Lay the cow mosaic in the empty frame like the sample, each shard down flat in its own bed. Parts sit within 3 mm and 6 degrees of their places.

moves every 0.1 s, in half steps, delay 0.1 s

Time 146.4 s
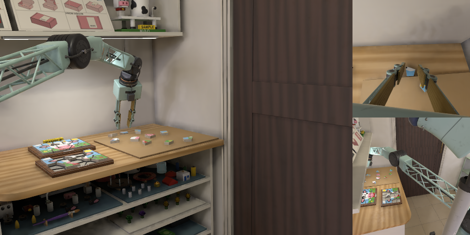C510 R434588712481591537589500546055e410496571

hold
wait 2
R493498495496502499500
R484496489491502495500
R468494479485504493500
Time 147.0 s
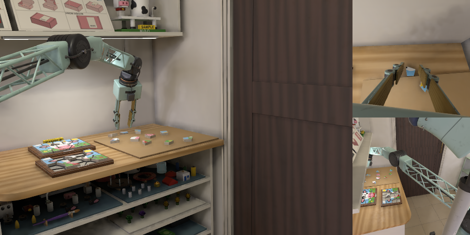C510 R433588711482592536589500545055e409495571

R458494469478508492500
R449496462474510490500
R448500458472510489500
R448504456472508489500
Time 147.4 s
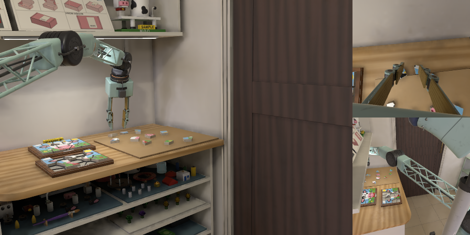C510 R424587705489597523591501540055e399492573

R450508458472508489500
R457508461474508488500
R464510466478508490500
R473504474483504493500
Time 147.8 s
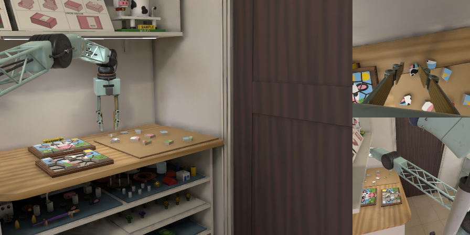C510 R415588697497600507594500534055e390496577

R483504485489502496500
R492508491
hold
R498500500498500500500
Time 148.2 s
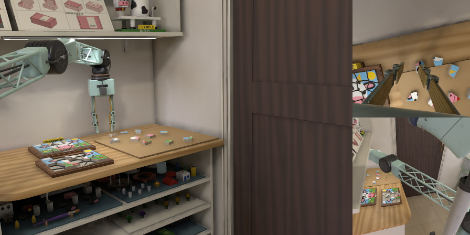C510 R412588694500600501595499533055e388500578

hold
R500502498
hold
hold
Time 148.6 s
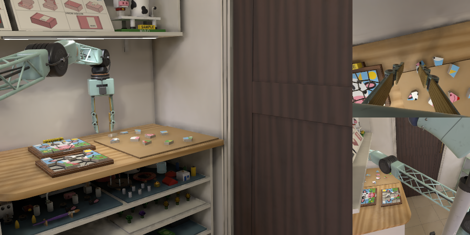C510 R412588694500600500595500533055e388501578

B501500500
B509500500
B523499500
B538499499
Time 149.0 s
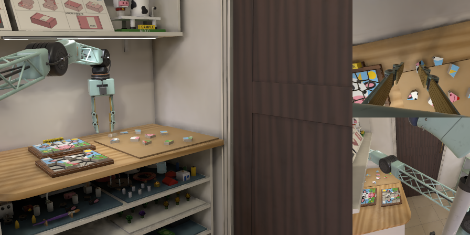C510 R413588696501600500594499533055e391501581

B548500499
B549500499
B544500500
B531500500
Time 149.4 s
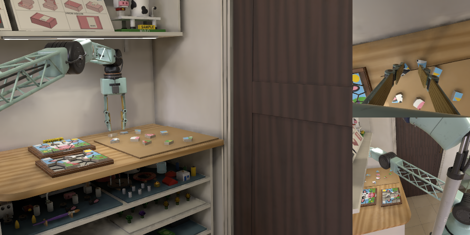C510 R430589707500600500595500532055e407501593

B515499500
hold
hold
hold
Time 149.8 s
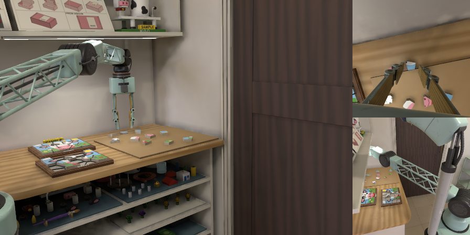C510 R434589711500600500595500532055e410502595

hold
hold
R498514500
R496528503
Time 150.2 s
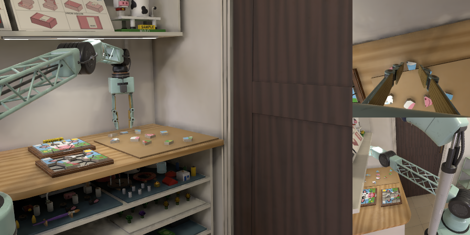C510 R434589711500600500595500532055e410502595

R498530502500498500500
R500522500
R500508500
R500504502
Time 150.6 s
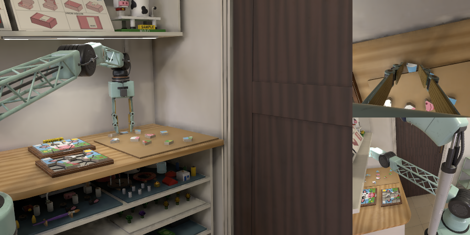C510 R434594711500600500594500533055e410503596

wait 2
R500500500500500500460
R500500500500500500460
R500502500500500500460
R500500500
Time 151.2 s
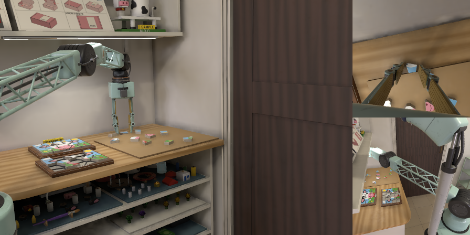C510 R434595711500600500594500533055e410503596

hold
hold
R500500500500500500460
R500502500500500500490
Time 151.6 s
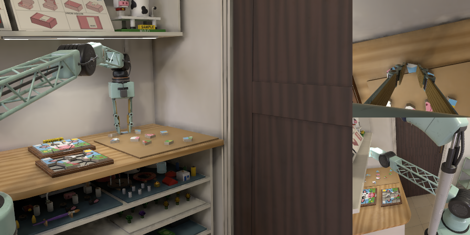C510 R434595711500600500594500533040e410503596

R500500500500500500490
R500500500500500500490
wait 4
R500476500
R502454500
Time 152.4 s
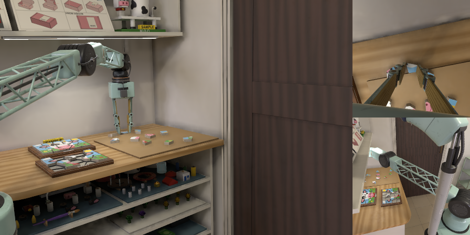C510 R434594711500600500594500533040e410503595

R511452496500494500500
R527474493498488500500
R555484487498476500500
R580484480498464500500
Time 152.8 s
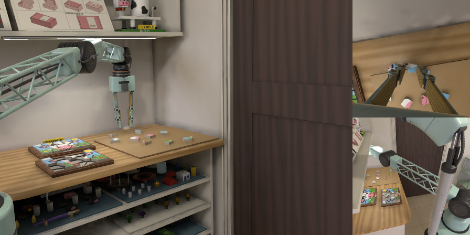C510 R438586711501600500592499539040e413503595

R597486473500458502500
R602496470500456502500
R608498465500452500500
R609500463500450498500
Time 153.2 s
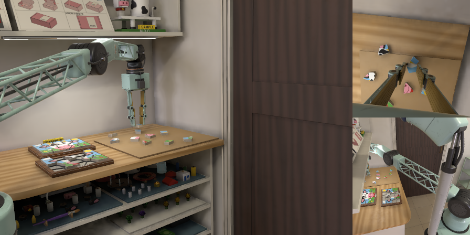C510 R458584705499600500575500566040e426502591

R612500454500448498500
R615496446500444498500
R614496434500442498500
R605498423500442498500
